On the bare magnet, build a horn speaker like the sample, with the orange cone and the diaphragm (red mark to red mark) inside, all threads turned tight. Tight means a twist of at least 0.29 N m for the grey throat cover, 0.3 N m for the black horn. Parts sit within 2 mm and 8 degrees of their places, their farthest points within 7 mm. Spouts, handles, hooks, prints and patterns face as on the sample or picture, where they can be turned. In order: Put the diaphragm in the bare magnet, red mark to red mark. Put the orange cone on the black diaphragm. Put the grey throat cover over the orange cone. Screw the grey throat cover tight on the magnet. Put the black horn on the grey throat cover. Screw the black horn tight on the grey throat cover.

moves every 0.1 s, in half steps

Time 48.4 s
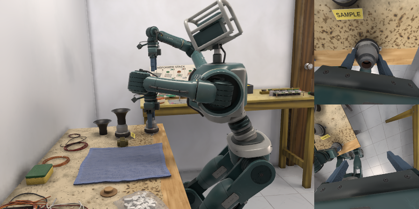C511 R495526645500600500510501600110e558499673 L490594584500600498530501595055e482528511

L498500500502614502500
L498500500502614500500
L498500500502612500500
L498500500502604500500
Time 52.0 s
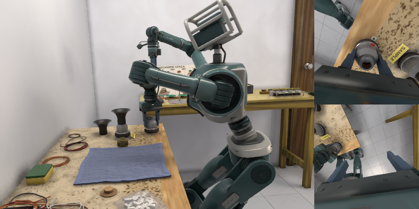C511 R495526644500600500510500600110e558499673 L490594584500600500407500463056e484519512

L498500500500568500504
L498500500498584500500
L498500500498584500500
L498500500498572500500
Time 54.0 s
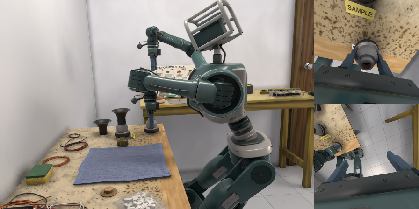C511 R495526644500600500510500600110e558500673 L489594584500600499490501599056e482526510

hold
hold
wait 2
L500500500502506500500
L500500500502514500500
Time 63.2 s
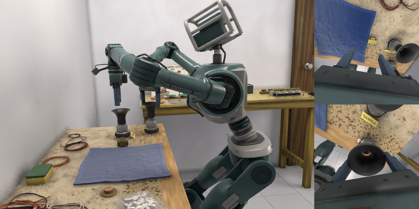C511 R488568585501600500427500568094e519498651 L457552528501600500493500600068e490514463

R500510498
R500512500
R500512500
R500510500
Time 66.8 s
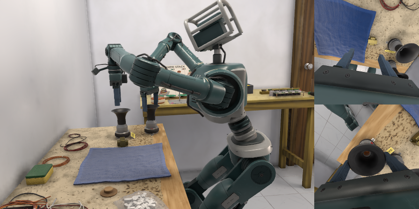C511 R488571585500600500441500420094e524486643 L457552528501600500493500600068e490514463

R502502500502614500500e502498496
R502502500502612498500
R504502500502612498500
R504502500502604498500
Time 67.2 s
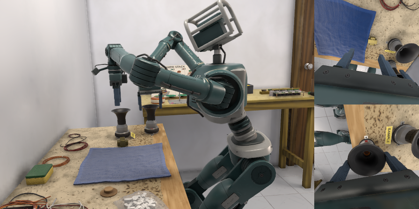C511 R488571584499600500401499489094e526483640 L457552528501600500493500600068e490514463

R504502500502566498500
R504502500500526498500
hold
R504502500500500498500
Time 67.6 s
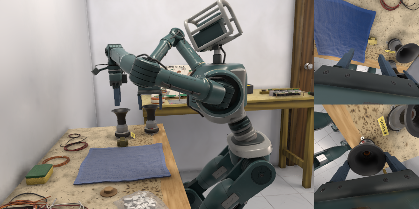C511 R488571584499600500402499518094e528480637 L457552528501600500493500600068e490514463

R500500500500500500500
hold
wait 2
R502500500500466498511
R504502500500430498500
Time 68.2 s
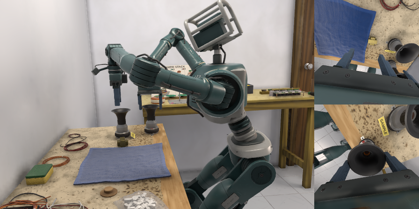C511 R488571584499600500401499517094e527481638 L457552528501600500493500600068e490514463

R504502500498404500500
R500500500498394500500
R500500502498388500500
R498500502500388500500
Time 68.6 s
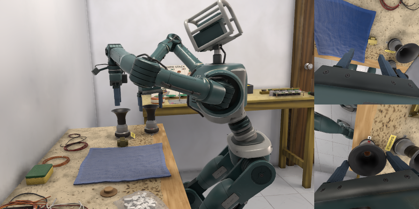C511 R488572584500600500414500449105e523488645 L457552528501600500493500600068e490514463

R498500500500388500500e484530522
R498500500498388500500
R500500500498386500500
R500500502498388500500e490528517
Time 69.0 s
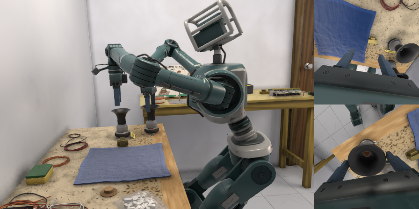C511 R488572585500600500489500401105e520496650 L457552528501600500493500600068e490514463

R500500500500388500500
R500500500500388502500
R498500500498388500500
R498500502498388500500e491524511
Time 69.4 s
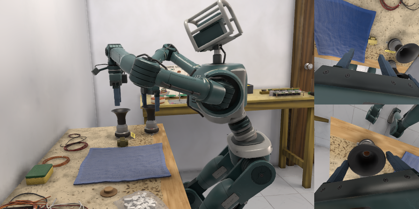C511 R488572585500600500565500424105e517502653 L457552528501600500493500600068e490514463

R498500502500388500500
R500498500500388500500
R500500500500388500500
R498500500498386500500e493524507
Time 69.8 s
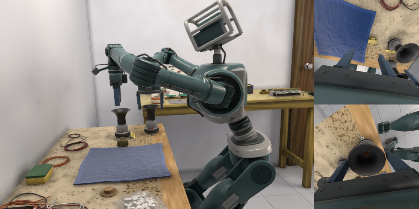C511 R488572585500600500600500496105e515507654 L457552528501600500493500600068e490514463

R500500500500386500500
R500500500500388500500e492520503
R500500500500388500500
R498500500500388500500e492520503
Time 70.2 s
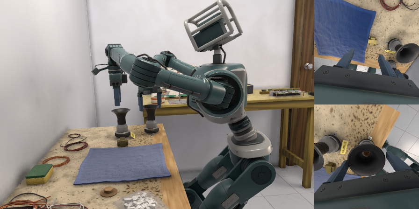C511 R488572585500600500571500570105e514512655 L457552528501600500493500600068e490514463

R498500498500386500500
R500500498500386500500e494516503
R500500500500386500500
R500500500500388500500
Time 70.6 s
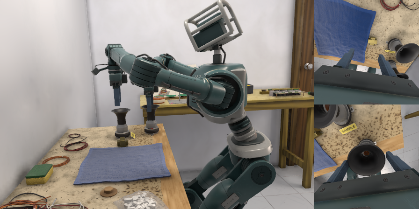C511 R488572585500600500497500600105e512516656 L457552528501600500493500600068e490514463

R500500500500388500500e494518503
R500500500500396500500
R500500500500432500500
R500500500500472500500
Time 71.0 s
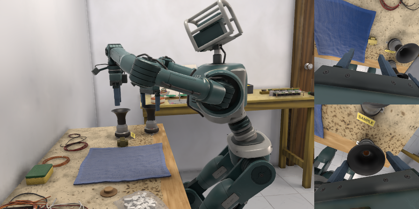C511 R488572585500600500434500575105e511519656 L457552528501600500493500600068e490514463

hold
hold
R500500500500502500485
hold
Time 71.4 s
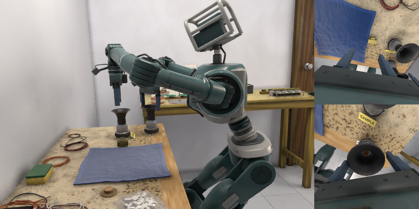C511 R488572585500600500432500573104e511519656 L457552528501600500493500600068e490514463

hold
hold
R498500502500508500500
R498500500500544500500e504488500
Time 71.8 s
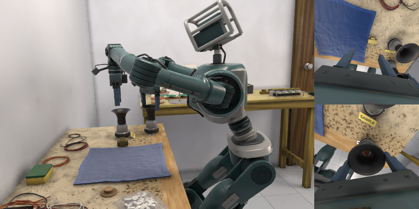C511 R488572584500600500434500575094e511519656 L457552528501600500493500600068e490514463

R498500502500584500500
R498500502500604500500
R498500502500608500500e506482497
R498500502500610500500
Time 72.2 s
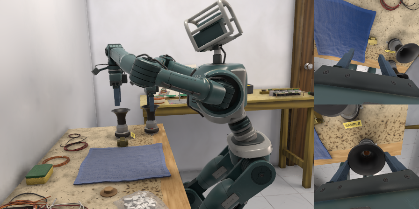C511 R488572584500600500485500599094e512516656 L457552527501600500493500600068e490514463

R498500502500610500500e508478497
R498502502500610500500
R498502502500612500500
R500502502500612500500e508478495
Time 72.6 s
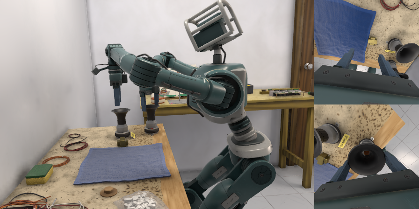C511 R488572584500600500567500574094e513512655 L457552528501600500493500600068e490514463

R500502502500610500500
R500502502500610500500
R500502502500610500500e509476493
R500502502500608498500
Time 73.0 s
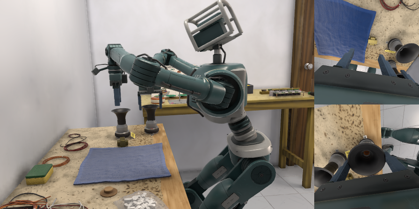C511 R488572584500600500600500504094e515507654 L457552528501600500493500600068e490514463

R500502502502608498500
R502502502502610498500e509474491
R502502502500610498500
R502502502500608498500
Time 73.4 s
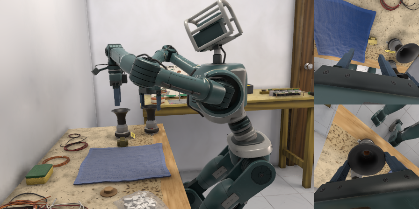C511 R488572585500600500573500432094e517502653 L457552527501600500493500600068e490514463

R502502502500608498500e511474489
R502502500500610498500
R504504500500610498500
R504504500500608498500
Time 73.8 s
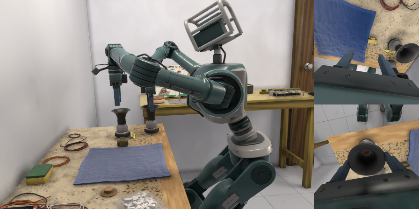C511 R488572585500600500503500400094e519497650 L457552528501600500493500600068e490514463

R504504500502608498500e514468481
R504504500502608498500
R504504500502610498500
R504504500502608498500
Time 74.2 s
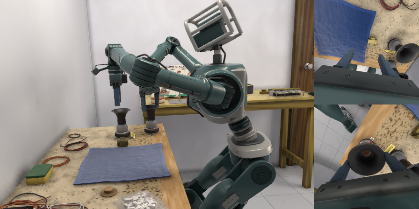C511 R488572585500600500431499428094e522490646 L457552528501600500493500600068e490514463

R504504500502608498500e515464470
R504504500502608498500
R504506500502602498500
R504506500502564498500
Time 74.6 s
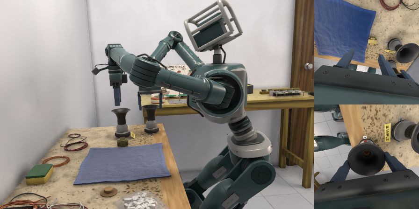C511 R488571585499600500400499496094e526483641 L457552528501600500493500600068e490514463

R504506500502524498500
hold
R504506500500500498500
R500500500500500500500
hold
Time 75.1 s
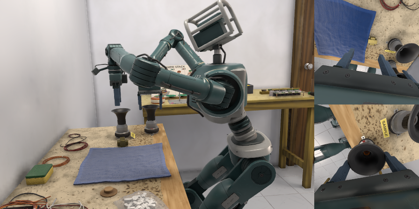C511 R488571585499600500400499508094e527482639 L457552528501600500493500600068e490514463

hold
hold
R502502500500466498511
R504504500500430498500
R502504500500406498500
